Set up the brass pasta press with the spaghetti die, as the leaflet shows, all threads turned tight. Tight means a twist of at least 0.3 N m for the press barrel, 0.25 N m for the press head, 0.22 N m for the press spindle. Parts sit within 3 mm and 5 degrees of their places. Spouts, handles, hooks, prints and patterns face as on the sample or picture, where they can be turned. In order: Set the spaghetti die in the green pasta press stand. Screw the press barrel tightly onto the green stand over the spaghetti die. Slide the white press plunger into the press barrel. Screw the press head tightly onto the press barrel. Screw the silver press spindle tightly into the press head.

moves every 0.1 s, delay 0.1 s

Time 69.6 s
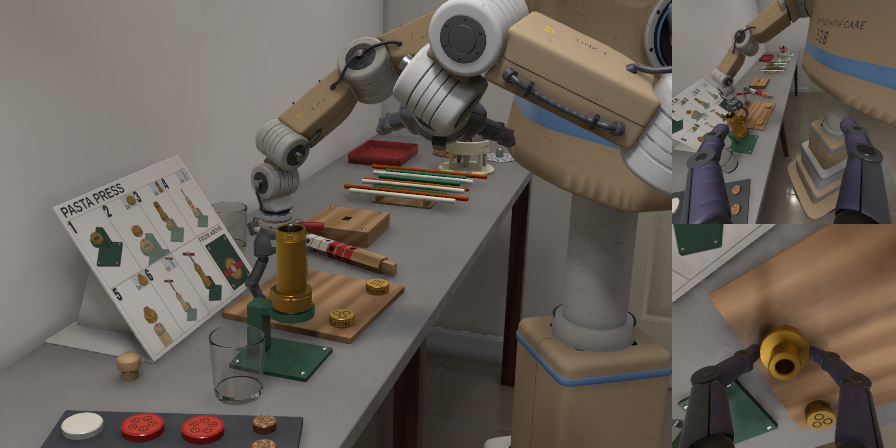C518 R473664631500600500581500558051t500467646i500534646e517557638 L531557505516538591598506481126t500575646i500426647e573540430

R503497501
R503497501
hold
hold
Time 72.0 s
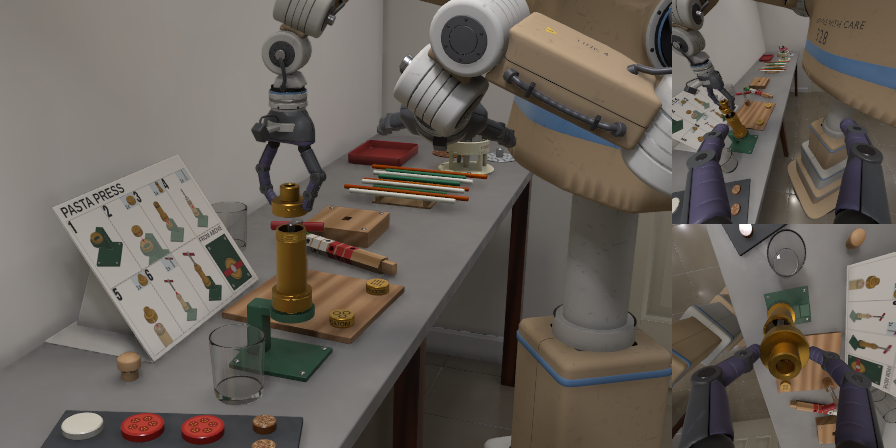C518 R482601585501600501417500556051t500467646i500534646e513509625 L531557504516538591598506481126t500575646i500426647e573540430

R502503498
hold
hold
hold
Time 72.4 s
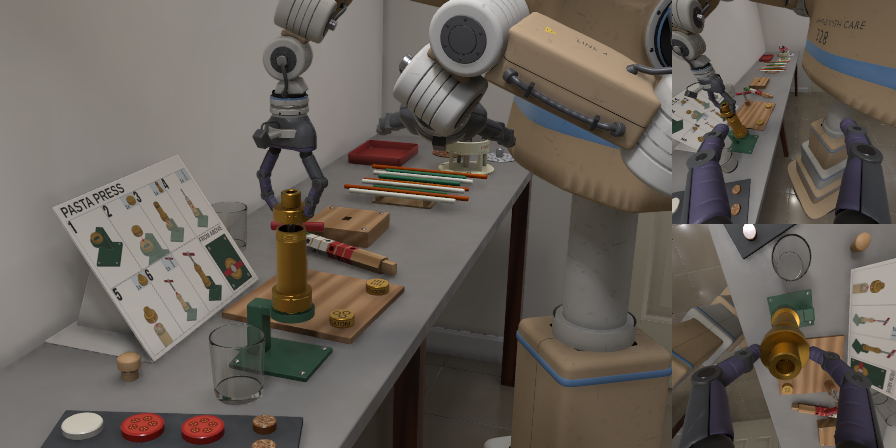C518 R482603584501600500418500557051t500467646i500534646e513510624 L531557504516538591598506481126t500575646i500426647e573540430

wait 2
R501499503
hold
R501499502
hold
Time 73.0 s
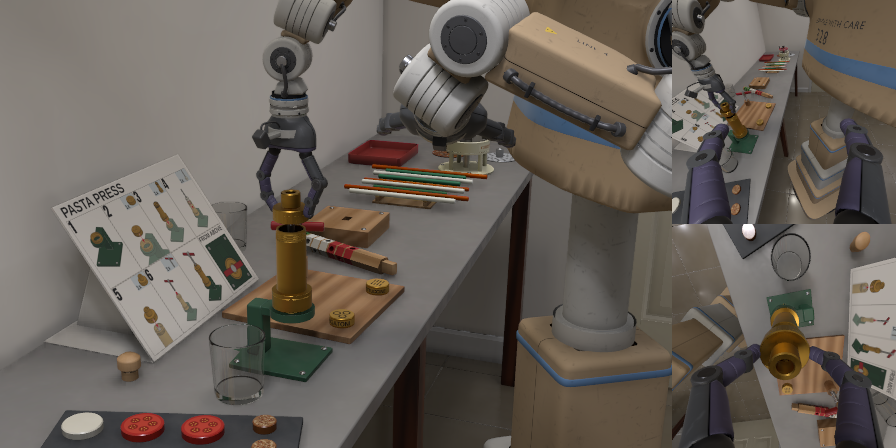C518 R482603584501600500418500557051t500467646i500534646e513510624 L531557504516538591598506481126t500575646i500426647e573540430

hold
hold
R501500502
R501503502
R502504502499500501500
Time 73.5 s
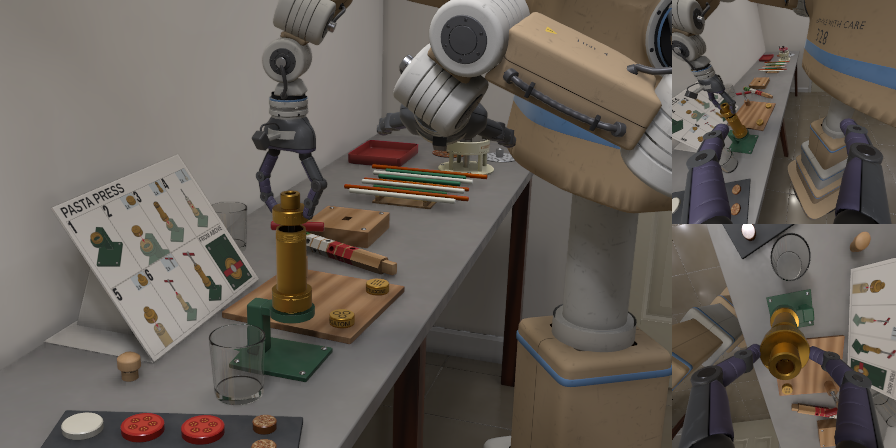C518 R482604584501600500418500557051t500467646i500534646e513511624 L531557504516538591598506481126t500575646i500426647e573540430

R502504502
R501503502
R502503501
R502504501
